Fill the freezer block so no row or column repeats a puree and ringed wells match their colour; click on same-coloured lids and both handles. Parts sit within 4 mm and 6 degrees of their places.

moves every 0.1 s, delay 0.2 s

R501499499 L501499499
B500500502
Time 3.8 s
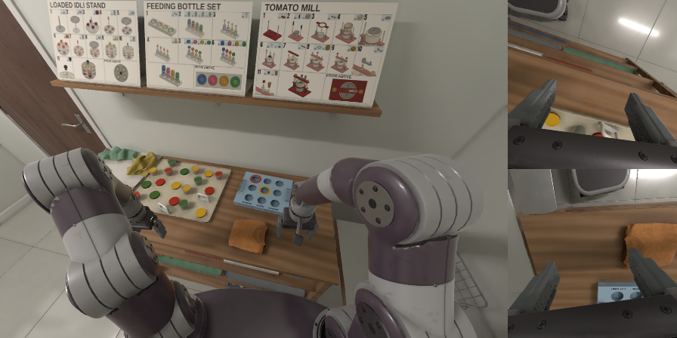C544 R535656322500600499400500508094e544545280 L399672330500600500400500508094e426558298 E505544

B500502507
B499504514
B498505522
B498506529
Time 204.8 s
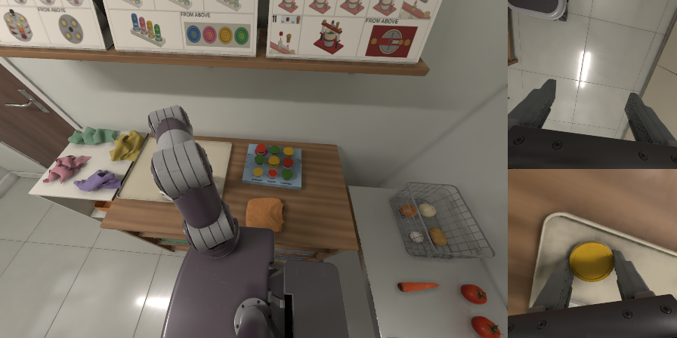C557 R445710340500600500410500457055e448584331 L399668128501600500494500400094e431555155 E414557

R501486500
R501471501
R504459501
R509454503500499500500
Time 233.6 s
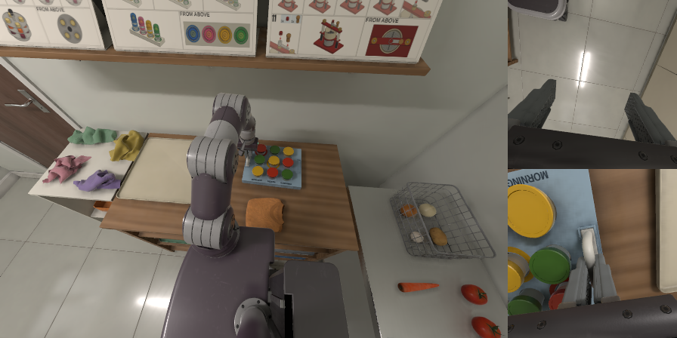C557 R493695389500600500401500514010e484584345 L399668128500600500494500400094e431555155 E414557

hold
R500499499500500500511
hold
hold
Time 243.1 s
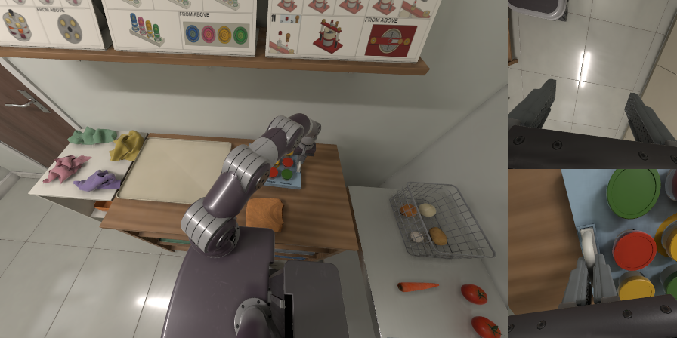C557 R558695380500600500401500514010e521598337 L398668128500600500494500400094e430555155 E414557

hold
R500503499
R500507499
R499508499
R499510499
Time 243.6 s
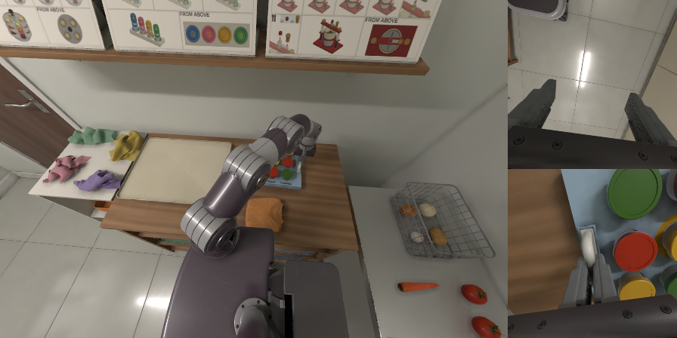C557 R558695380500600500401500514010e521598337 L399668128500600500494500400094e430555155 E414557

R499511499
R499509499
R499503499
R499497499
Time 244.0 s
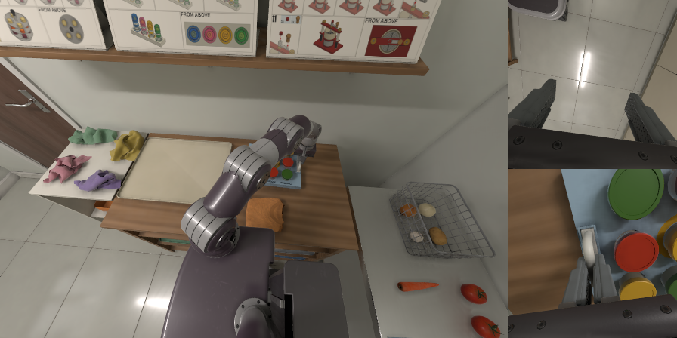C557 R559696381500600500401500514010e522599338 L399668128500600501494501400094e431555156 E414557

R499496499
hold
hold
R499498498
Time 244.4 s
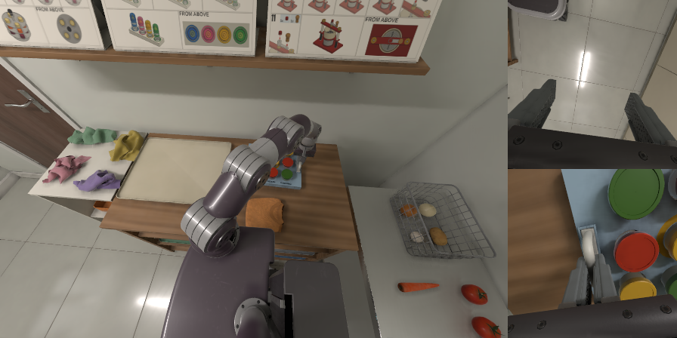C557 R558695380500600500401500514010e521597336 L398667128500600500494500400094e430555154 E414557

hold
hold
hold
R499498499500500500511
hold
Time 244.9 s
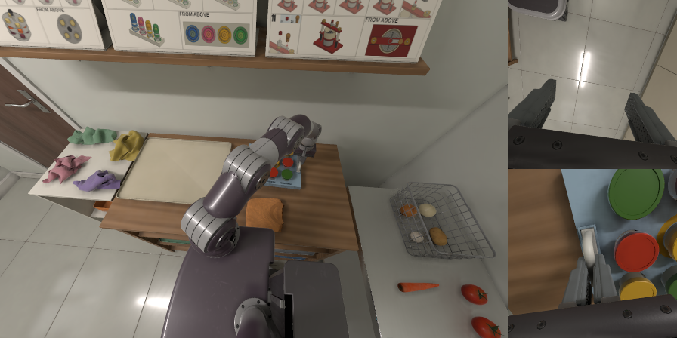C557 R558695380500600500401500514010e521598336 L398668128500600500494500400094e430555155 E414557

R499498499
R499487499
R499472499
R497458497
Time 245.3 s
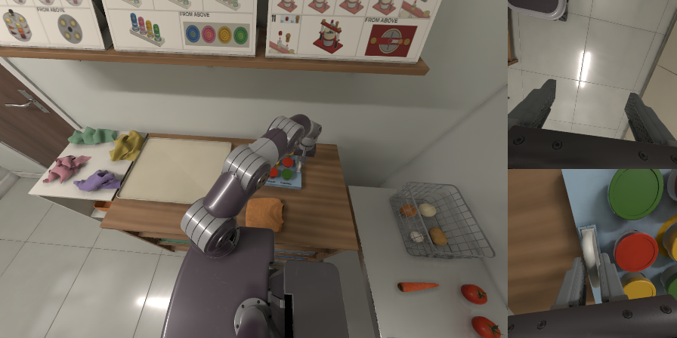C557 R558693380500600500401500514021e521596337 L398668128500600500494500400094e430555155 E414557

R494450494499500501540
R487451486499500501540
R480458477500500500540
R473472467499500500534
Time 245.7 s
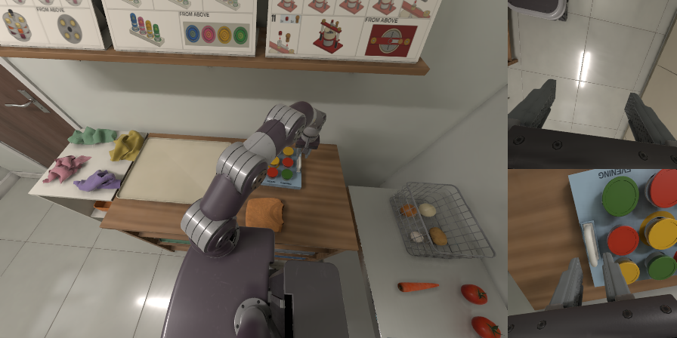C557 R557677378500600500401500514045e519585334 L398668128500600500494500400094e430555155 E414557

R468486461499500501500
R468495462
R471499467
R478500475
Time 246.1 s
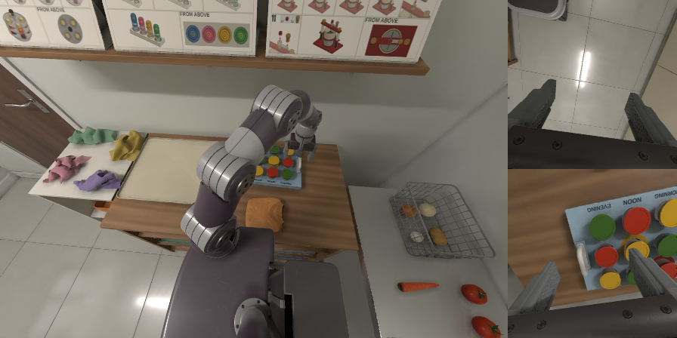C557 R546667365501600501401500514094e511567325 L399668128500600500494500400094e431555155 E414557

R485500483
R492500490
hold
hold
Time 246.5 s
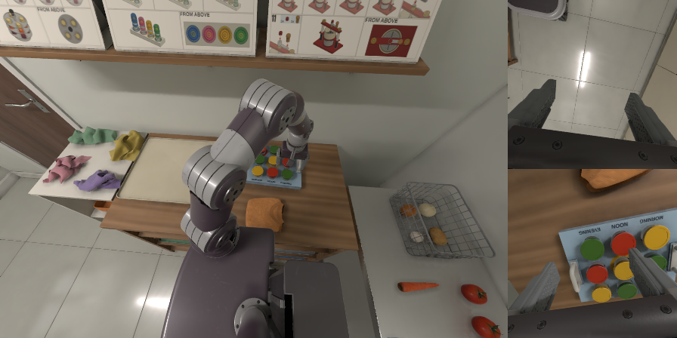C557 R538667355500600501401500514094e506560318 L399668128500600500494500400094e431555155 E414557

hold
hold
hold
R499500500
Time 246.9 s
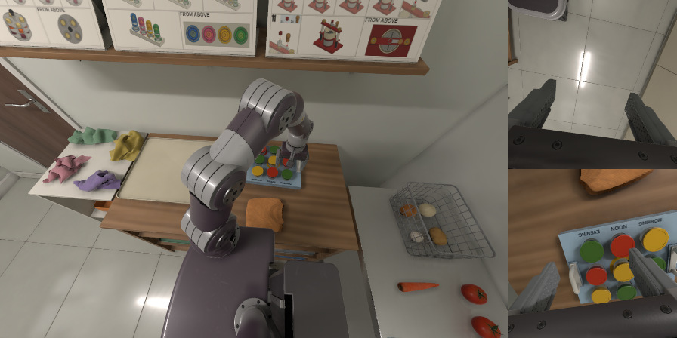C557 R537667355500600500401500514094e506560318 L398668128500600500494500400094e430555155 E414557

hold
hold
R499499500
hold
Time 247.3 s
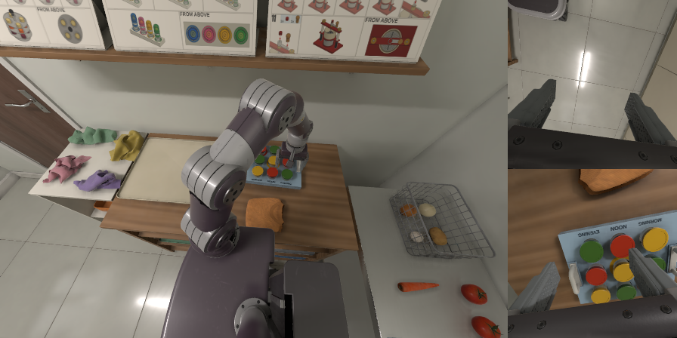C557 R537667355500600500401500514094e506560318 L398668128500600500494500400094e430555155 E414557

hold
hold
hold
hold
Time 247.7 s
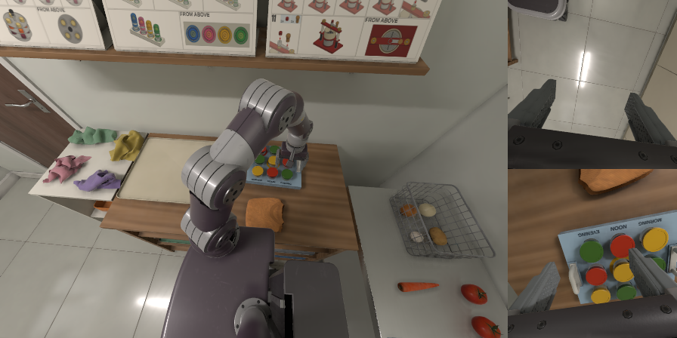C557 R537667355500600500401500514094e506560318 L398668128500600500494500400094e430555155 E414557

done
